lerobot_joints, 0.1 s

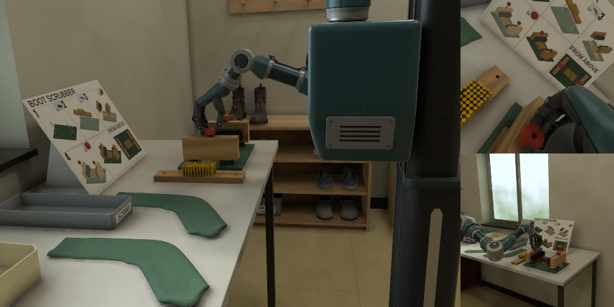R joints -22 65 38 110 75 -73 -4, 431 -451 885, 0 0 -100, 99 15 0, 25, tips 14 27 124, 20 69 125, 4 66 125, -12 62 122, -28 64 109. Torso joints 603. Base. Camera 72 806 1176, 22 -94 -27, -97 -22 -5
{"j1.pos": -21.7, "j2.pos": 65.4, "j3.pos": 38.2, "j4.pos": 109.8, "j5.pos": 75.0, "j6.pos": -73.5, "j7.pos": -4.5, "grip.pos": 26, "thumb_x.pos": 13.9, "thumb_y.pos": 27.2, "thumb_z.pos": 124.0, "index_x.pos": 20.1, "index_y.pos": 68.9, "index_z.pos": 125.4, "middle_x.pos": 3.5, "middle_y.pos": 66.2, "middle_z.pos": 125.1, "ring_x.pos": -12.4, "ring_y.pos": 61.7, "ring_z.pos": 121.7, "little_x.pos": -27.8, "little_y.pos": 63.6, "little_z.pos": 109.0, "t1.pos": 602.8, "forward.pos": 0.0, "left.pos": 0.0, "turn_left.pos": 0.0}

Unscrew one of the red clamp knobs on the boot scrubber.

{"j1.pos": -16.6, "j2.pos": 70.6, "j3.pos": 31.7, "j4.pos": 98.6, "j5.pos": 95.3, "j6.pos": -76.5, "j7.pos": -37.2, "grip.pos": 11, "thumb_x.pos": 18.1, "thumb_y.pos": 53.5, "thumb_z.pos": 114.4, "index_x.pos": 20.0, "index_y.pos": 51.9, "index_z.pos": 120.5, "middle_x.pos": 4.4, "middle_y.pos": 58.2, "middle_z.pos": 122.1, "ring_x.pos": -12.4, "ring_y.pos": 61.6, "ring_z.pos": 121.8, "little_x.pos": -27.7, "little_y.pos": 64.2, "little_z.pos": 109.0, "t1.pos": 602.7, "forward.pos": 0.0, "left.pos": 0.0, "turn_left.pos": 0.0}
